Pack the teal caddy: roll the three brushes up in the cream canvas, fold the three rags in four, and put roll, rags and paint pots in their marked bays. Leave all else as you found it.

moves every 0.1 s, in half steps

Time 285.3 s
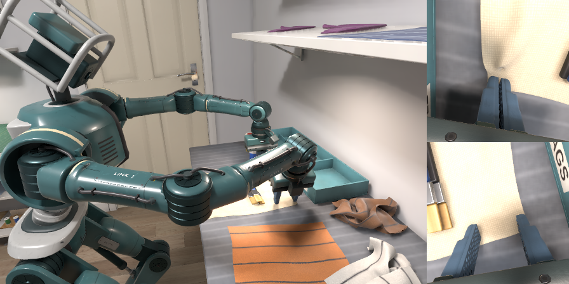C523 R545624416496593537599499513044e484573355 L537625471500600500401500487002e470566508

R501506502
R501510502
R500512500
R500510500
R502506499
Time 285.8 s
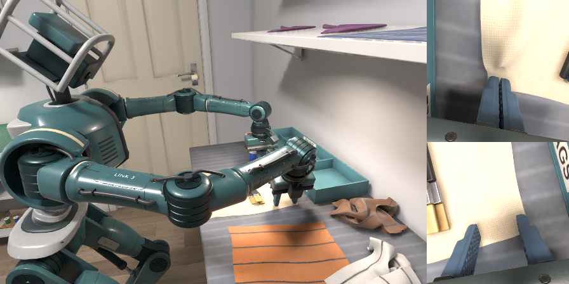C523 R545626416496593537599499513044e484574355 L537625471501600500401500487002e470566508

R502504499
hold
hold
R500504500500500500493
hold
hold
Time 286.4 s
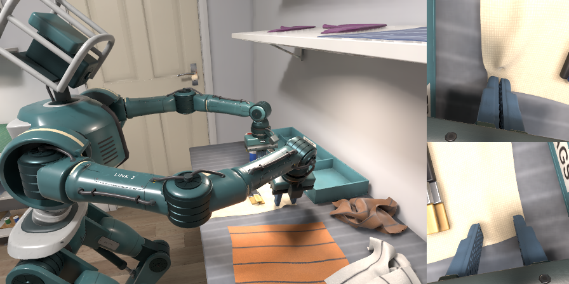C523 R545626416495593537599500513038e484574355 L537625471501600500401501487002e470566508

hold
R500504500500500500496
hold
R498504499500500500494
R496504499
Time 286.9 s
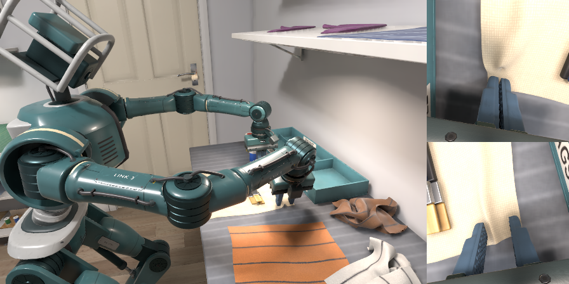C523 R544626416496593538599499513028e484574355 L537625471501600500401501487002e470566508

R496504499498500501495
R496504499
R496504499500500500495
R495502497
R495502497500500500495
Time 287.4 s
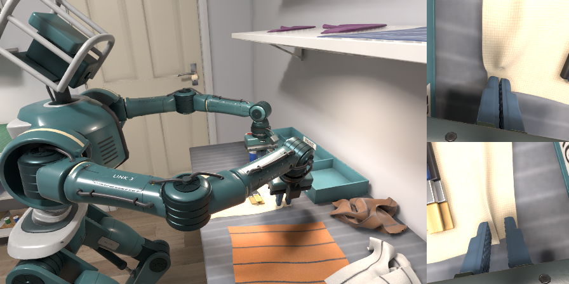C523 R543626416496593537599499513014e484574353 L537625471501600500401501487002e470566508

R496504499
R496504499500500500494
R494502500501500502494
R496502499
R496504499498500501495
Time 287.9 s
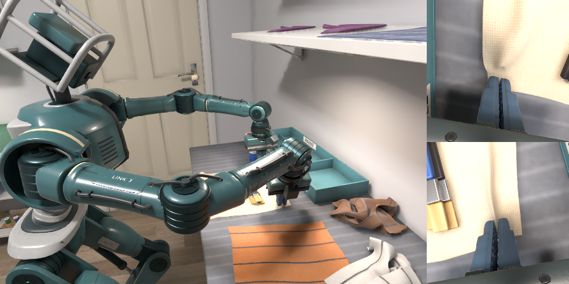C523 R542626416495593537599500513003e483575352 L537625471501600500401500487002e470566508

hold
R498502499500500500500
hold
hold
hold
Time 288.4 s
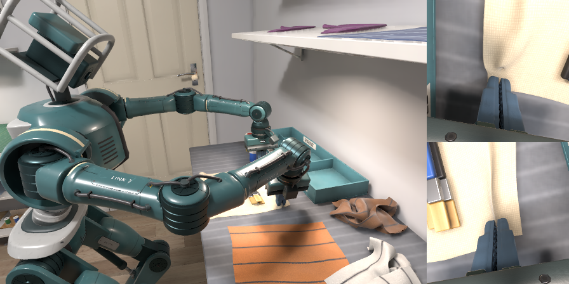C523 R541626416496593537599499513002e483575351 L537625471501600500401501487002e470566508

R498496501499500498500 L494500500501500498500
R496488499501500496500e498486486 L491492498501500496500
R496482499500500494500e500486487 L491484498501500496500e495482518
R496480499500500494500e495488485 L493480498501500496495
R494482500502500493500e495492483 L496480499500500494500
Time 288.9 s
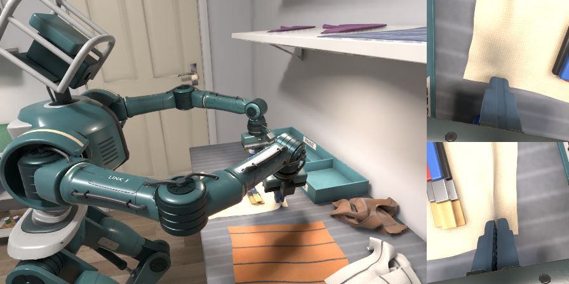C523 R540623416500593537599495513002e482572348 L535623471504600501401504487000e469563512

R494482500503500495500 L494482500500500494500
R494486500500500494500 L491482498502500493500
R492488500500500492500 L491484498502500491500
R491488498502500491500 L489484499502500491500
R491488498502500491500 L487484500502500491500
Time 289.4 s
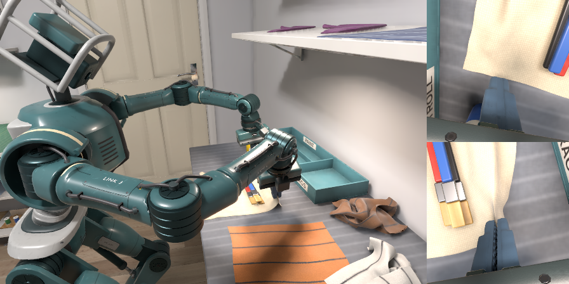C523 R538618415507592538598487513002e480571343 L533617471513599502402513487000e467560517

R491488498502500491500 L487486498500500492500
R491490498502500491500 L487486498500500492500
R489492499501500489500 L487488498501500489500
R489494497501500489500 L485490498503500489500
R489494497503500489500 L482492497503500489500
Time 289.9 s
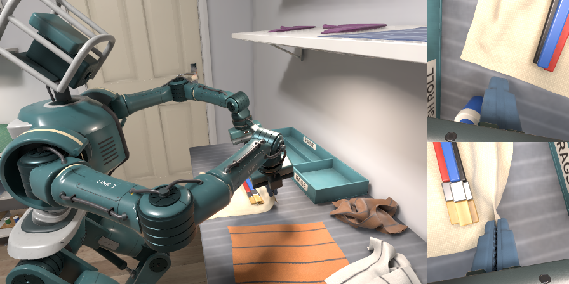C523 R535616415516591539597478512002e478570337 L529614470522597503403523488000e464558523

R489494497502500487500 L482492497501500489500
R487494500502500487500 L482494497501500489500
R487494500501500489500 L483494499500500487500
R487498498501500489500 L482498497500500487500
R487498498502500487500 L482502497502500487500
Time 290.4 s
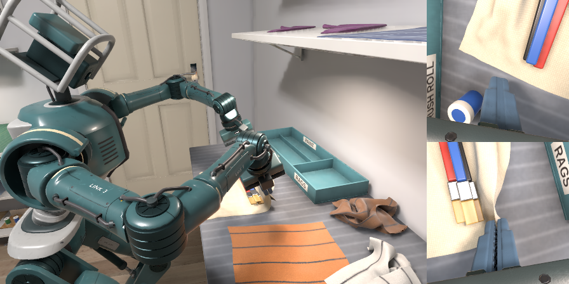C523 R532615415525588541594467512002e474570331 L524613470533594504406533488000e461556528

R487500498502500485500 L482502497502500487500
R487500498502500487500 L480502497502500487500
R487500498502500487500 L480502497502500487500e491490511
R487502498502500487500 L482504497500500487500
R487502500500500487500 L484504496500500487500
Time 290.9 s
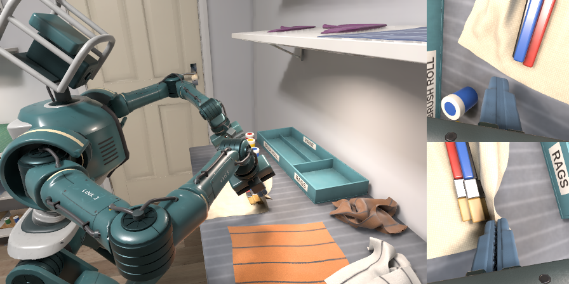C523 R529615414536583543589455511002e470571326 L519613469545589506412545489000e458555532

R487502500500500487500 L485508498501500489500
R487504498502500487500 L485508498501500489500
R487506498503500489500e487496485 L485508498503500489500
R487504498501500489500e487500485 L487508498503500489500
R487502500500500487500e488508487 L487508498501500489500
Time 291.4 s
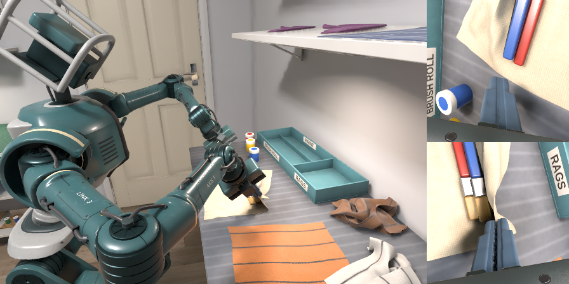C523 R525616414547577544582444511002e467572322 L515616469555583507418556490000e457556534

R487506498502500487500e485508486 L487510498502500487500
R487508498502500485500 L489510499502500485500
R487510498501500483500 L489510499502500485500
R489508497502500485500 L489510499502500485500
R492504500502500491500 L493506498
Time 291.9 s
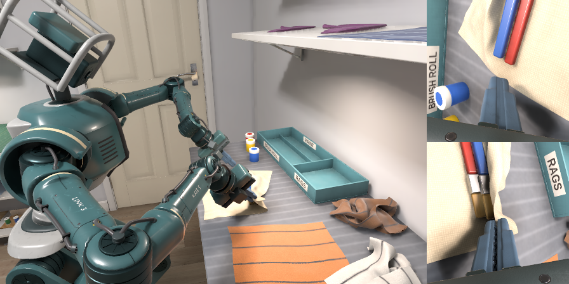C523 R521618413557569545574433510002e463575319 L512618468566575509426567491000e457559535

hold
R500500500
hold
hold
hold
hold
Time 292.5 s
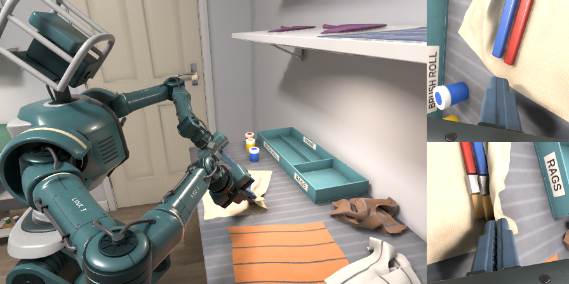C523 R521618413557569545574433510002e463575319 L512618468566575509426567491000e457559535

hold
L512496499495506510510
L524492497492514521515
L530488497489516526500
L530488495489516526515
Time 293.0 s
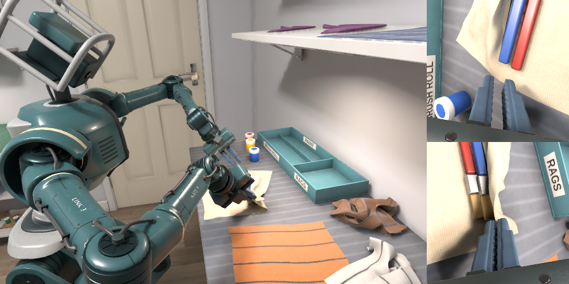C523 R521618413557569545574433510002e463575318 L515617468558581502419558493012e455557536

L528488496489516526500
L528488496487516527507
L528488496487516527500
L526490496489516526505
L530502495490516528500
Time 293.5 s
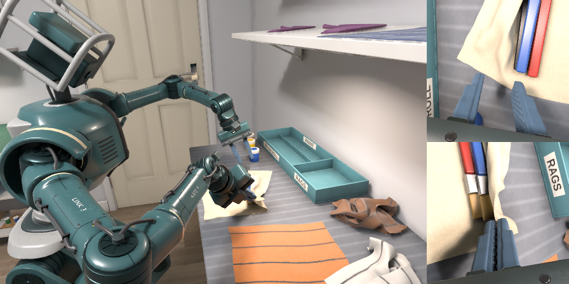C523 R521618413557569545574433510002e463575319 L524613466532593483405533502035e457557534

L534516494490516528505
L534520494490516528500
L534520494488516529504
L534520494487516527500
L532520495488514524500
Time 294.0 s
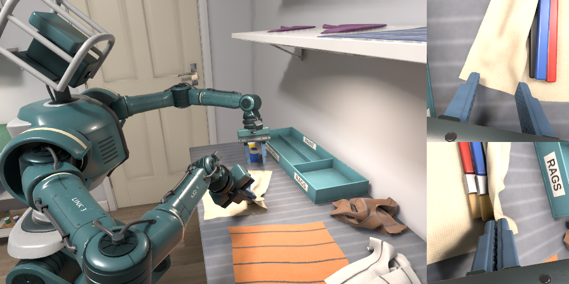C523 R521618413557569545574433510002e463575319 L533618464502595469401506515044e466565519

L520510496494508514500
hold
L501500502500500500500
hold
hold
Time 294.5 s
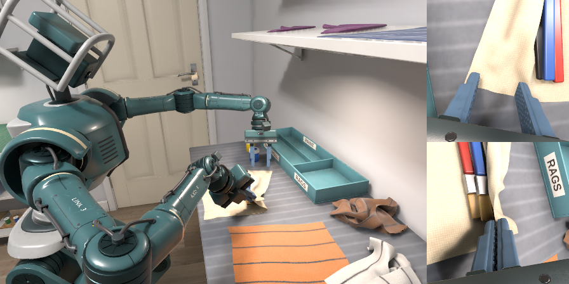C523 R521618413557569545574433510002e463575319 L535619464494594466402500519044e469567512

hold
L501500502
hold
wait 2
L501508498
L505518494
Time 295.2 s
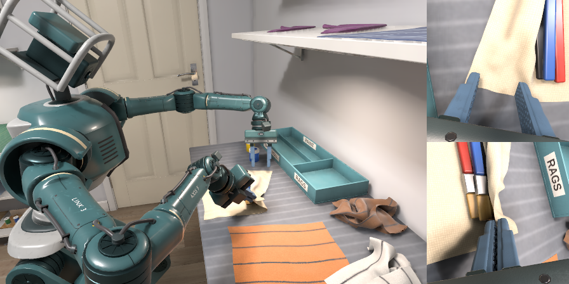C523 R521618413557569545574433510002e463575318 L535620464494594466402500519044e469567512

L505522494
L503520497
L503514497
L501510498
L500508500
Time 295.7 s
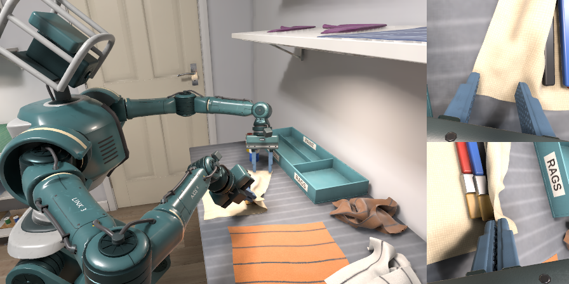C523 R521618413557569545574433510002e463575319 L536624462494594466402500519044e469569509

L498508501
L500510500
hold
hold
hold
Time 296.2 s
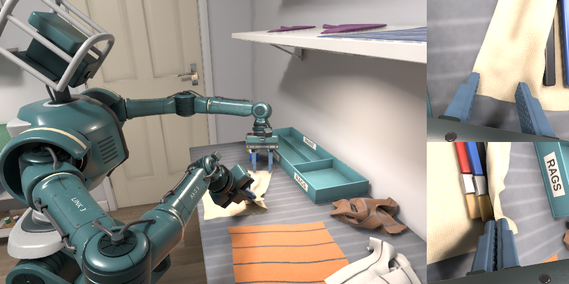C523 R521618413557569545573433510002e463575319 L536625462494594466402500519044e470570509

L498510501500500500494
hold
hold
hold
L500510500502500499495
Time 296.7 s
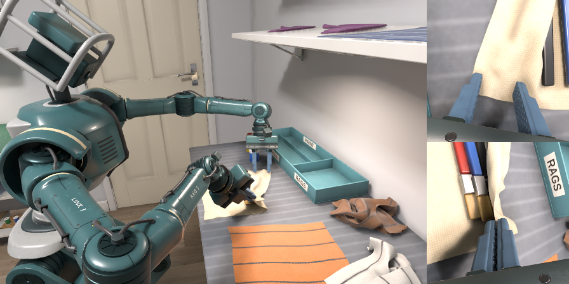C523 R521618413557569545573433510002e463575319 L536625462494594466402500519034e469570510

hold
hold
hold
L500510500500500500494
L498510501
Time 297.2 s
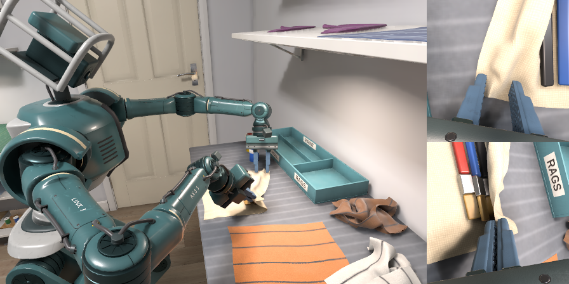C523 R521618413557569545573433510002e463575319 L536625462494594467402500519028e469569510

L496508501500500500495
hold
L498510501500500500494
L496510501
L497508503500500500495
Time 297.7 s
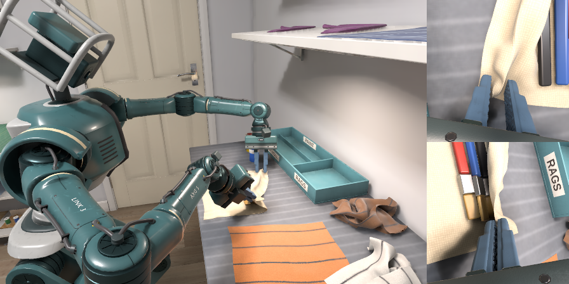C523 R521618413557569545573433510002e463575318 L535625462494594466402501519017e469570511

L496508501
L496510501501500502493
L496508501501500502493
L497508503
hold
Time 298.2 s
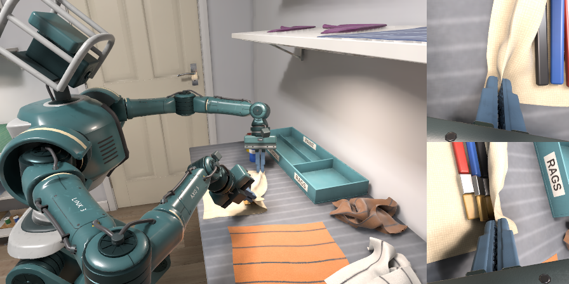C523 R521618413557569545574433510002e463575318 L535625463494594466402500519004e469570512

L496508501
hold
hold
L495498506501496498500e493492519
L495488510500492494500e487484535
